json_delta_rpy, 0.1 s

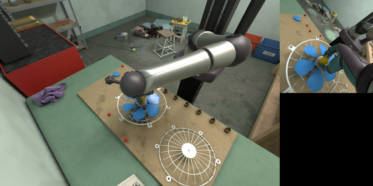R 534 -5 160, -1 -2 -100, -91 -42 1, 26, tips 16 25 125, 24 67 126, 6 66 126, -10 42 56, -22 41 51. Base. Camera 795 263 626, -45 -48 -76, -70 71 -3

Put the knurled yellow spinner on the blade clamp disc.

{"arm": {"grip": 0.37, "thumb": {"thumb_x": -0.1, "thumb_y": -2.9, "thumb_z": 0.1}, "index": {"index_x": -0.5, "index_y": 3.3, "index_z": 0.1}, "middle": {"middle_x": 0.0, "middle_y": 3.3, "middle_z": 0.1}, "ring": {"ring_x": 0.1, "ring_y": -1.1, "ring_z": 1.0}}}
